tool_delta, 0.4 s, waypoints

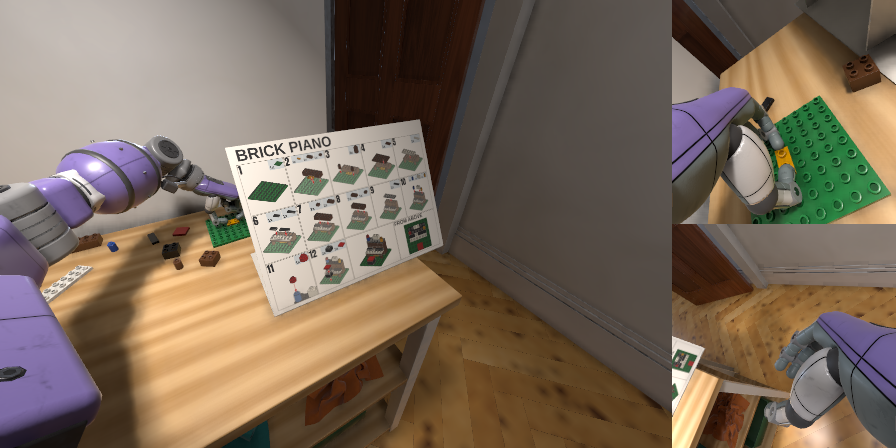R 475 127 42, -75 56 35, 64 48 59, 37, tips 15 21 124, 24 73 125, 6 72 125, -10 40 66. L -278 385 559, 1 100 -2, -85 0 -53, 11, tips 18 -28 107, 18 -64 108, 6 -44 63, -10 -43 56. Base. Head 35 35. Camera 398, 0 57 82, 100 0 0

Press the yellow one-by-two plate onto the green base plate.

R500500500500500500501t500500500i500499500m500500500r500500500 L499500512500500500489t499496498i501506498m500499499r500499500 B500500500 E499500
